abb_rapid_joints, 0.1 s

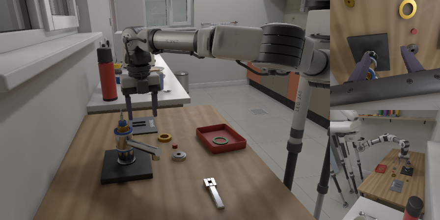R joints -20 107 91 83 73 91 -143, 768 -223 136, 0 0 -100, -98 18 0, 65. Torso joints 615. Base. Camera 1010 450 413, -40 -85 -35, -89 44 -5
MoveAbsJ [-19.8,107.2,90.9,83.0,72.8,91.2,-142.7], vmax, fine, tool0;
g_MoveTo 65.1;
Set_torso [614.7];
Set_base [0.0,0.0,0.0];

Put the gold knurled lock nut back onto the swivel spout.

MoveAbsJ [-19.9,105.2,92.3,91.4,74.6,87.5,-150.3], vmax, fine, tool0;
Set_base [-0.2,-0.2,0.0];
